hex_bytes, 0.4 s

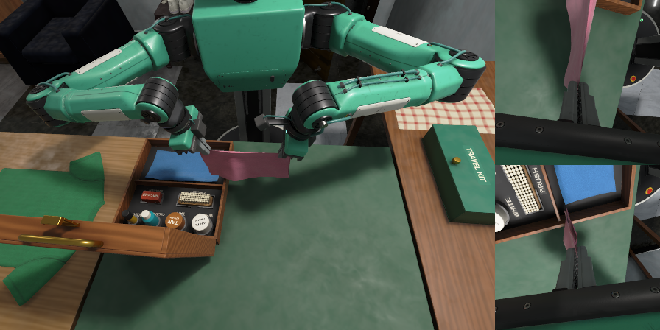R -153 569 438, 28 95 10, 11 -13 99, 3. L 59 566 415, -23 96 17, 10 -15 98, 3. Base. Camera 767, -5 83 56, 100 6 0

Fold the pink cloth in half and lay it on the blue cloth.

C52AD373976F7F4821F34C12AE597D76C7ED7D8F3A800800800
